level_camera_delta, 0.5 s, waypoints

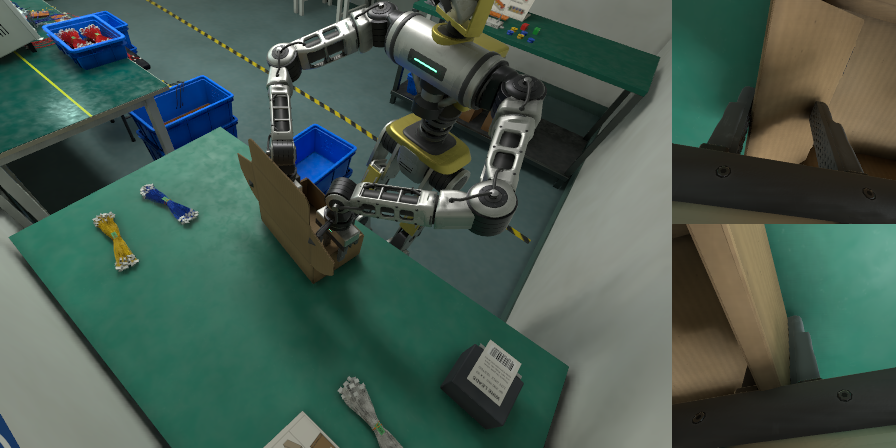R -86 768 648, 0 100 0, -63 0 78, 10. L 59 716 463, 0 100 -1, -63 1 77, 48. Base. Camera 787, 7 79 61, 100 -9 0

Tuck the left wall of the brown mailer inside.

R498507501500500500499 L510531488501500500468 B500500500
